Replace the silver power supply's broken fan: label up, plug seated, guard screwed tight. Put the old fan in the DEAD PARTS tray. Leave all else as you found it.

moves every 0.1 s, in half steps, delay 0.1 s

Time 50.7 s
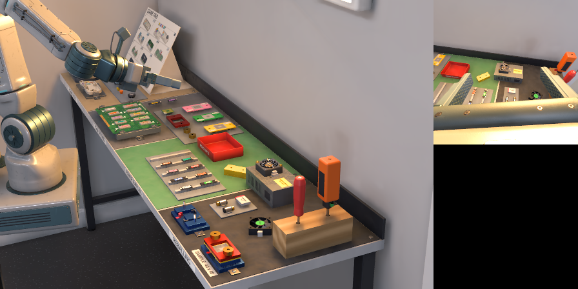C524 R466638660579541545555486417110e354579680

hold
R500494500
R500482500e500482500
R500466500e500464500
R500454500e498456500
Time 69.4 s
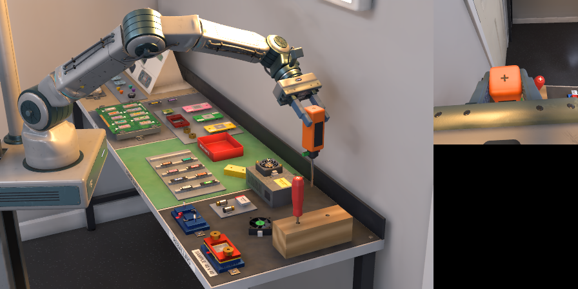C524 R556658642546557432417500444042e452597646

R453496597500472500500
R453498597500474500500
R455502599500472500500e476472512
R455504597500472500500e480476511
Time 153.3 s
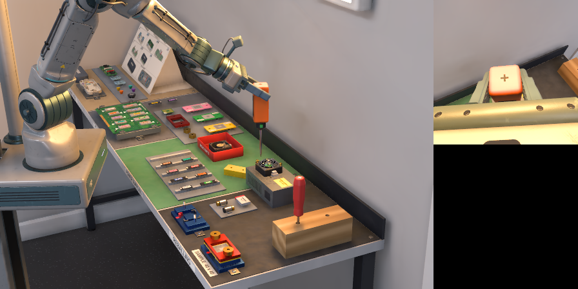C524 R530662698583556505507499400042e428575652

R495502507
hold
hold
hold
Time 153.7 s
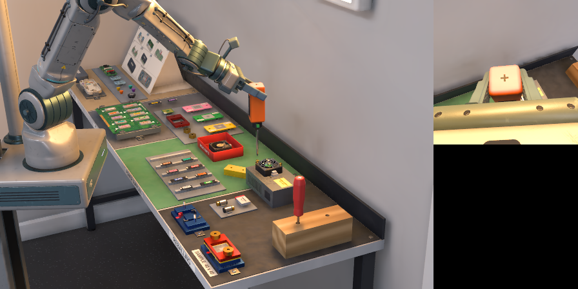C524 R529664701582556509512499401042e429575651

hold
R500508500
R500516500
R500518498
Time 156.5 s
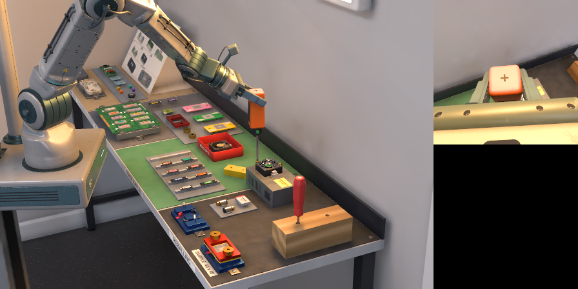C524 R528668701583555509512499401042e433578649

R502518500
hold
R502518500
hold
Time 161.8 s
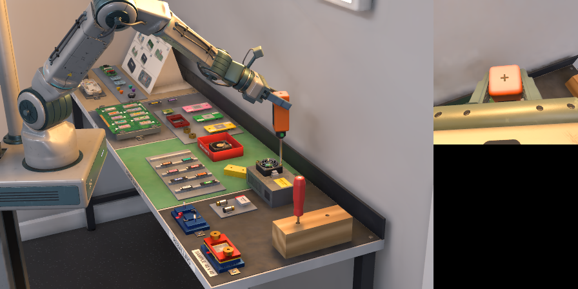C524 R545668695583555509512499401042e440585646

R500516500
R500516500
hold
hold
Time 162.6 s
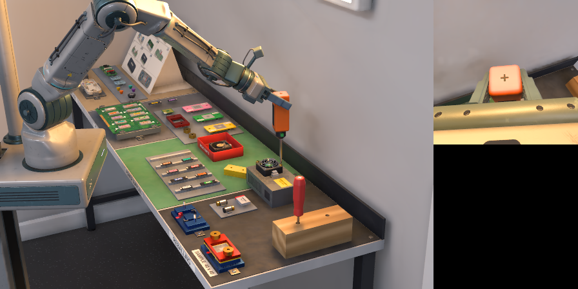C524 R545668696583555511514499401042e440585646

hold
hold
hold
R502494498
R503472493502502502500
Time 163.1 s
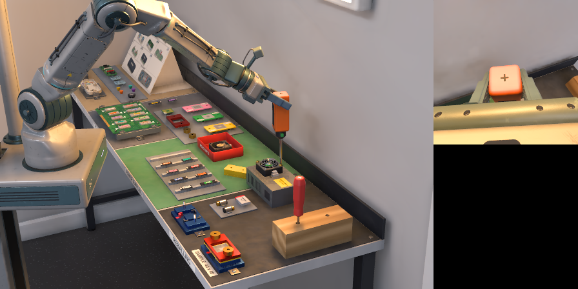C524 R545668695583555511513499401042e440585646

R508466473500500502500
R514470452500494498500
R526498424500490498500
R535506404500488500500
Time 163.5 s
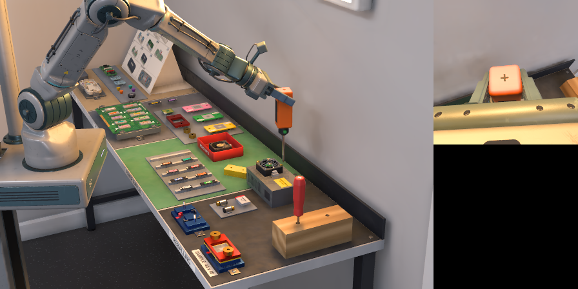C524 R548664688582556513515500401042e436582646

R534506398500488500500
R532504400500488500500
R534506400500488500500
R536504397500488500500
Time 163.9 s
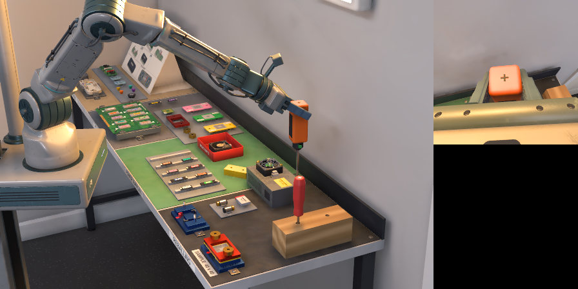C524 R557666663580556522526501403042e436589631

R534504398500486498500
R534504400500486498500
R534506398500488500500
R531504405500490500500
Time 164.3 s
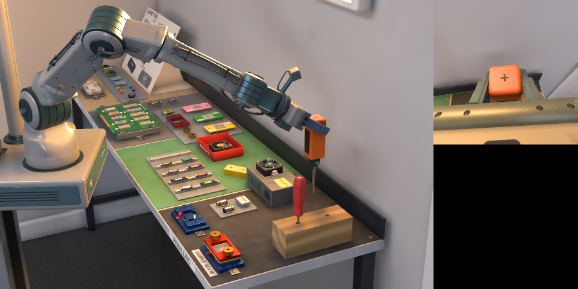C524 R564667644578555529534501406042e438595625

R527502422500492498500
R521502440500494498500
R511500467500496500500
hold
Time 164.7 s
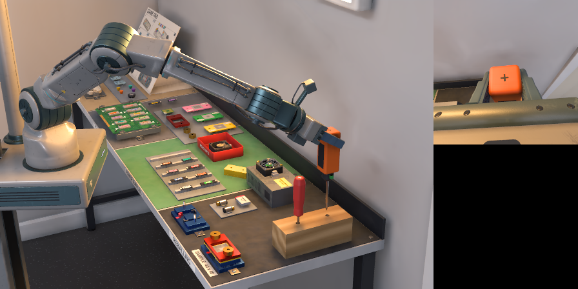C524 R569668628577555534540500408042e442604621

hold
hold
hold
hold
hold
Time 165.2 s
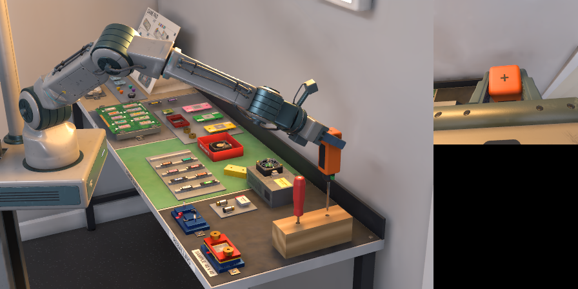C524 R569668628576555534540500409042e443604621

hold
R498498502
hold
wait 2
R500506500
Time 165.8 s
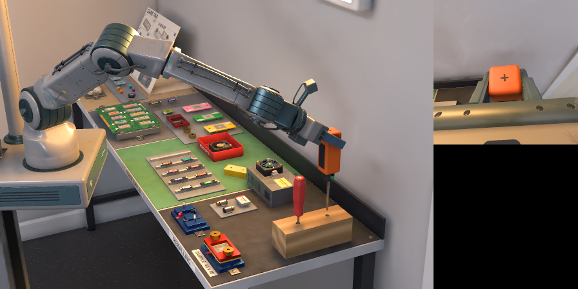C524 R569668628576555534540500409042e443604621

R500516500
R498520500
R498520498
R498526498
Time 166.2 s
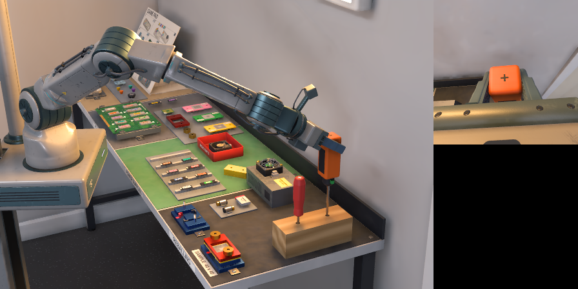C524 R569671628576555534540500409042e443606620

R500538500
R500550502
R498554500
R498546500
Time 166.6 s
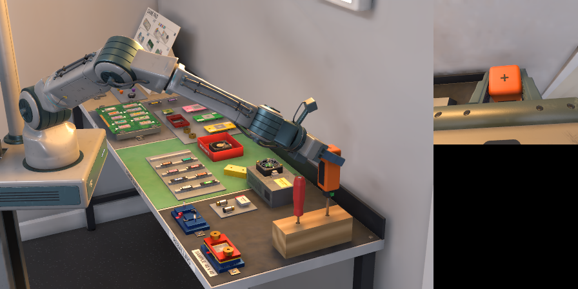C524 R569681628576555534540500409042e444611617

R498532500
R498514500
hold
hold
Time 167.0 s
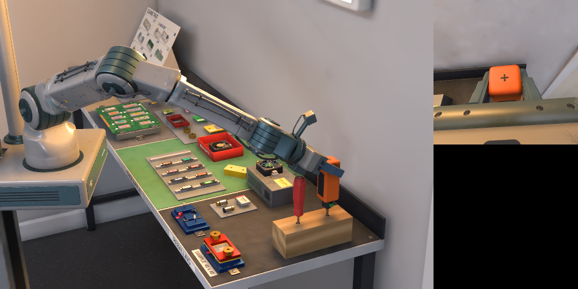C524 R569687628576555534540500409042e445615615

R500500502500500500540
hold
hold
hold
R495498497
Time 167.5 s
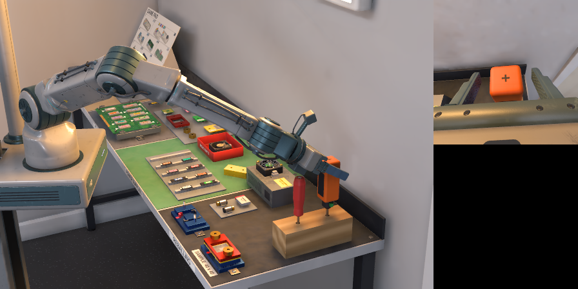C524 R569687628577555534540500409082e445615615

R479486490
R461472482
R445460476
R438454473e439458477
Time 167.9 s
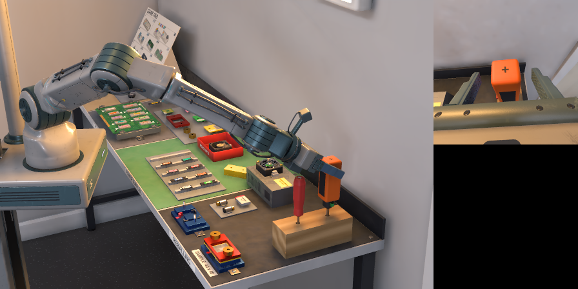C524 R563682626577555534540500408082e438609612

R434454472
R434454470
R443460476
R457468483
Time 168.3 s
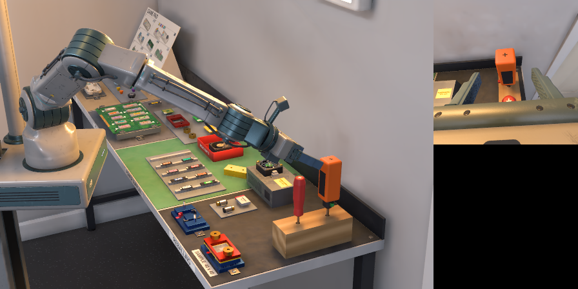C524 R549672619577555533540500408082e425600609

R477484491
hold
hold
hold
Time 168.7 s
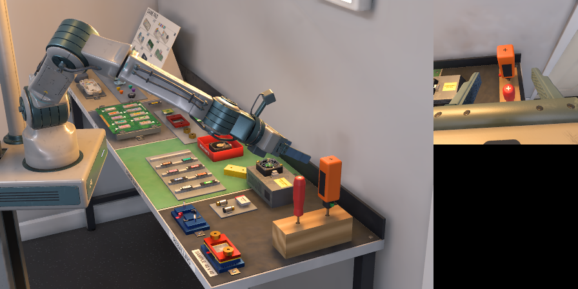C524 R545669617577555534540500409082e422598609

hold
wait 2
R500500498
hold
hold
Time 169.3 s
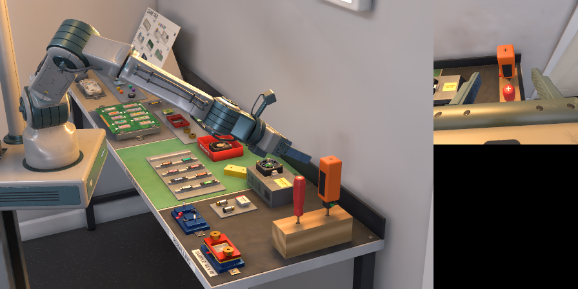C524 R545669617577555534541500409082e422598609

hold
hold
hold
hold
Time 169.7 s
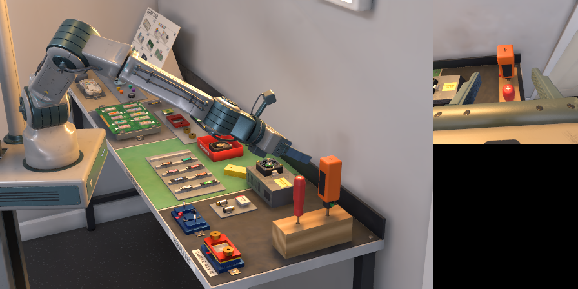C524 R545669617577555534541500409082e422598609

hold
hold
hold
hold
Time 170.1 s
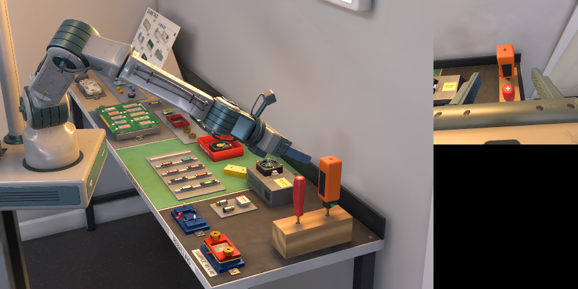C524 R545669617577555534540500409082e422598609

done
